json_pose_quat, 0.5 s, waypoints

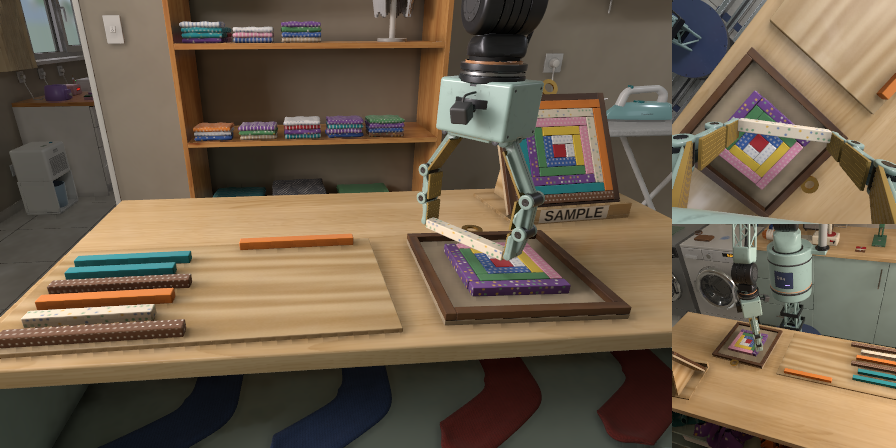R 734 72 72, 1 2 -100, 84 54 2, 148. Base. Camera 105 340 371, 91 -7 -40, -8 -100 0
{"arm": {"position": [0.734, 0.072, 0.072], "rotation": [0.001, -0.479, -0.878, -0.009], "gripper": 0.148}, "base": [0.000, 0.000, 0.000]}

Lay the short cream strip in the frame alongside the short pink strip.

{"arm": {"position": [0.717, -0.060, 0.058], "rotation": [0.000, -0.687, -0.726, 0.001], "gripper": 0.141}}
